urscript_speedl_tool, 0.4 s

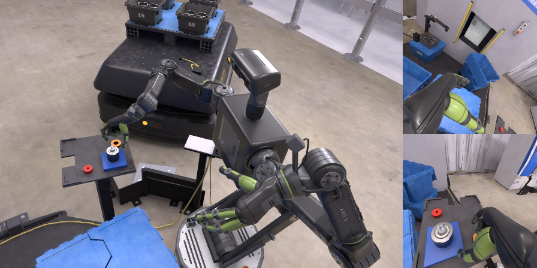R -270 865 867, -12 90 -43, -96 0 26, 43, tips 16 5 124, 15 81 112, 6 44 74, -10 40 66, -21 39 59. L 76 500 371, -76 43 48, 39 -28 87, 96, tips 15 12 123, 21 -106 124, 4 -106 125, -13 -107 122, -28 -104 102. Base. Camera 1840, 7 67 74, 99 -10 0

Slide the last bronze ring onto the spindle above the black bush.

speedl(in_tool([-0.093, 0.036, 0.019, 0.09, -0.06, -0.18]), a=5) # right
rq_move(163) # right
set_thumb([-0.001, 0.015, -0.026]) # right
set_index([0.000, 0.000, 0.000]) # right
set_middle([0.000, 0.000, 0.000]) # right
set_ring([0.000, 0.000, 0.000]) # right
set_little([0.000, 0.000, 0.000]) # right
speedl(in_tool([0.000, 0.002, 0.000, 0.00, 0.00, 0.00]), a=5) # left
rq_move(0) # left
set_thumb([0.000, 0.000, 0.000]) # left
set_index([0.000, 0.000, 0.000]) # left
set_middle([0.000, 0.000, 0.000]) # left
set_ring([0.000, 0.000, 0.000]) # left
set_little([0.000, 0.000, 0.000]) # left
set_base([0.000, 0.000, 0.000])
